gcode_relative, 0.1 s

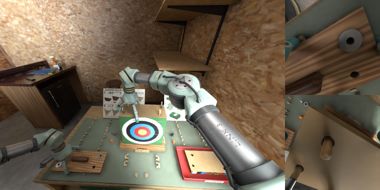R 572 96 304, 0 0 -100, 0 -100 0, 142, tips 0 -89 142, 78 44 142, -78 44 142. L 396 486 31, 0 0 -100, 0 100 0, 136, tips 0 82 145, 65 -34 147, -65 -33 148. Base. Camera 116 8 715, 85 3 -53, 4 -100 0

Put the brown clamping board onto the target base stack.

T1 G91 G1 X-0.1 Y0.0 Z2.9
T2 G91 G1 X0.5 Y0.4 Z0.2 A0.0 B0.0 C0.0 S119.2
T2 M100 (index) -1.9 -0.3 -0.6
T2 M100 (middle) 1.9 -1.1 -0.4
